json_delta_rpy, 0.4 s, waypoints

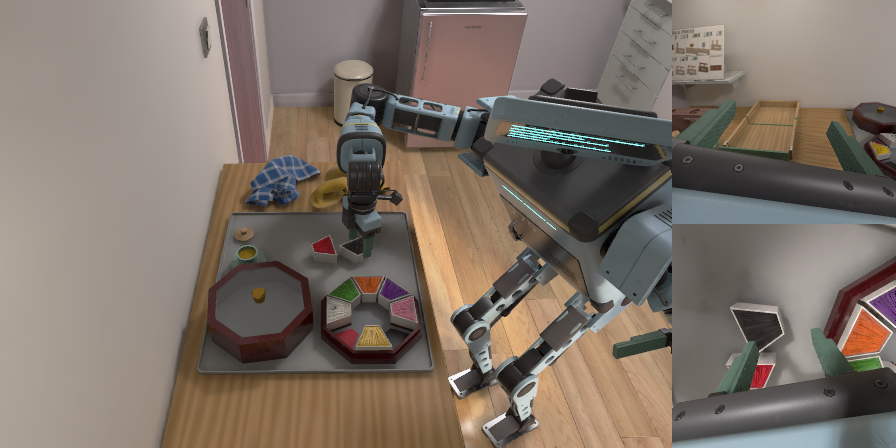R 489 -204 82, 1 1 -100, 1 100 1, 64. L 430 453 387, 97 -25 -7, -26 -92 -30, 110. Base. Camera 954 577 970, -34 -66 -67, -89 45 0

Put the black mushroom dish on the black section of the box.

{"right": {"position": {"x": -12.2, "y": -30.0, "z": -7.0}, "rotation": {"roll": -0.4, "pitch": 0.2, "yaw": 3.0}}, "left": {"position": {"x": 0.1, "y": 0.1, "z": 0.3}, "rotation": {"roll": 0.0, "pitch": 0.0, "yaw": 0.1}}, "base": {"forward": -0.2, "left": -0.1, "turn_left": 0.0}}
